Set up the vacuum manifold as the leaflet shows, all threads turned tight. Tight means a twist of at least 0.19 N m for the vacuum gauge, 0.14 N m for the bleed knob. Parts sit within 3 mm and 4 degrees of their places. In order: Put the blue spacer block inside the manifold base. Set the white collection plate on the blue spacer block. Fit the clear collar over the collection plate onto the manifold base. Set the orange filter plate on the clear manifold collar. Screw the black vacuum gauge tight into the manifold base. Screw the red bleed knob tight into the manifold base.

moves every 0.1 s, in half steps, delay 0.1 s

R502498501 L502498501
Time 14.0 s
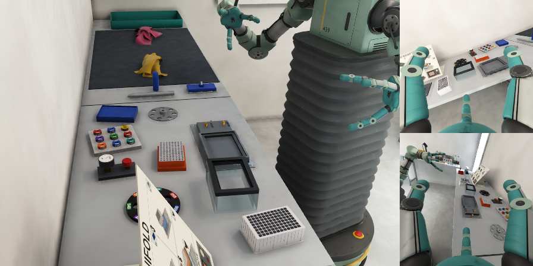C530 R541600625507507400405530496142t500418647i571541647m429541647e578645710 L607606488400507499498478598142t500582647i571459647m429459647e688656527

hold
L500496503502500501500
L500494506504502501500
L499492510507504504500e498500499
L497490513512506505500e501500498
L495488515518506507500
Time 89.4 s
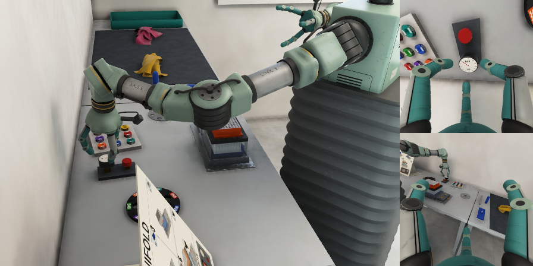C530 R592600634412507453457530585142t500418647i571541647m429541647e686645634 L441653488490598514558518420059t500538647i532481646m468482647e513599456

L502526500
L504520501
hold
hold
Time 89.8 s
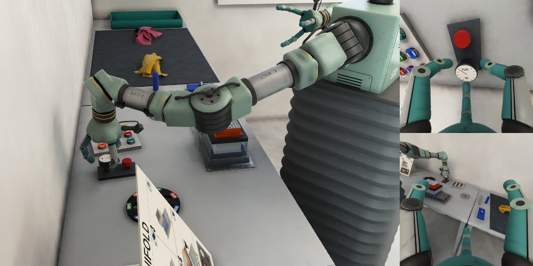C530 R592600633412507453457530585142t500418647i571541647m429541647e686645634 L441659488490598515558518420059t500538647i533481647m468481647e513602456

L502496499
L502496499
hold
Lt500495500i496502500m504502500
Lt500488500i490506500m511506500
Lt500487500i490506500
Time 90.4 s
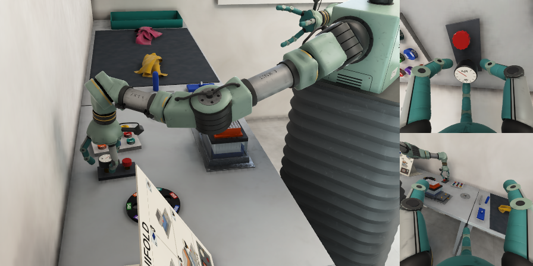C530 R592600634412507453457530585142t500418647i571541647m429541647e686645634 L441660488490598515558518420058t500537647i532481647m468482647e514602456

Lt500489500i490506500m510506500
Lt500498498i497502498m503502498
Lt500494496i490506495m508505495
Lt500488494i484510492m514508492
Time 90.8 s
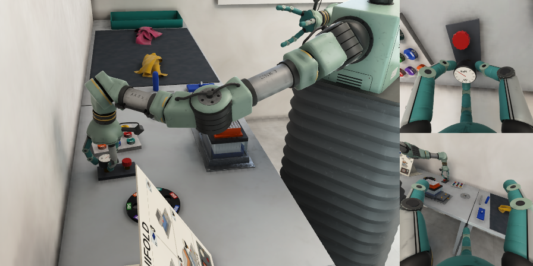C530 R592600634412507453457530585142t500418647i571541647m429541647e686645634 L441660488490598515558518420041t500528648i525485648m476486647e514602456

Lt500488495i486509493m513507494
hold
hold
hold
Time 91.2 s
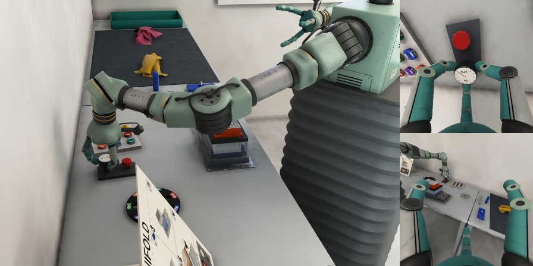C530 R592600634412507453457530585142t500418647i571541647m429541647e686645634 L441660488490598515558518420039t500528646i524486646m477487645e514602456

hold
L504470501
L506442501500502502500
L514408510499506504500
L529394524496510507500
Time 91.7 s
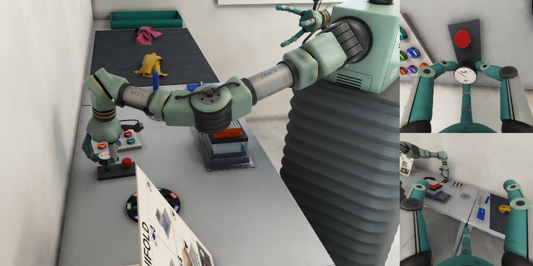C530 R592600634412507453457530585142t500418647i571541647m429541647e686645634 L441656488490598514558518420039t500528646i524486646m477487645e513600456

L551404544493520513500
L571428561489528518500
L583458572489534520500i487510494m512506495
L588476576488536522500
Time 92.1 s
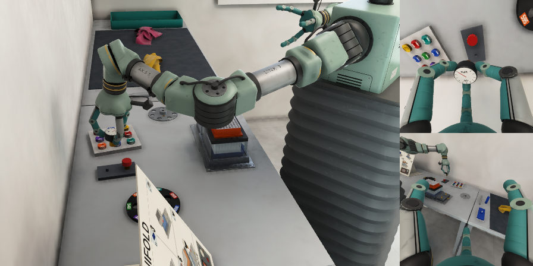C530 R592599634412507453457530585142t500418647i571541647m429541647e686645634 L448640495484598512548518414039t500528646i524486646m477487645e515594449

L590488578489538520500
L592492579487540519500
L593492581490540516500
L596490584491542510500
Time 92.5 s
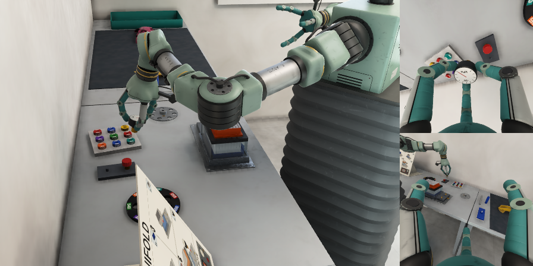C530 R592600634412507453457530585142t500418647i571541647m429541647e686645634 L463637508473596509524516404039t500528646i524486646m477487645e517593445

L596488586493544502500
L596488586495544497500
L592490583496544491500
L589490580497542487500
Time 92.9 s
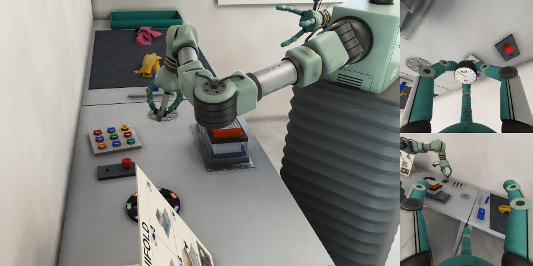C530 R592600634412507453457530585142t500418647i571541647m429541647e686645634 L480636524472595512497511401039t500528646i524486646m477487645e514595451

L584490575496542483500
L579490571497540479500e473514574
L577490569498538475500e475512574
L575492570498538475500e477512577
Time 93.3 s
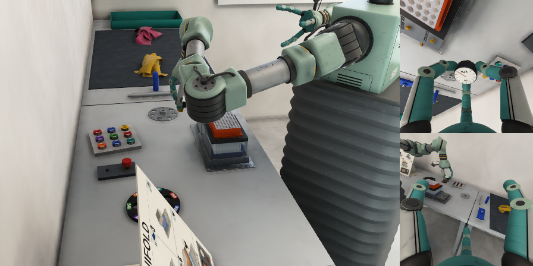C530 R592600634412507453457530585142t500418647i571541647m429541647e686645634 L495635538485598515473510404039t500528646i524486646m477487645e510597462

L576496569498538475500e480512580
L572508566498536477500
L554542549499526481500
L532574529499516489500
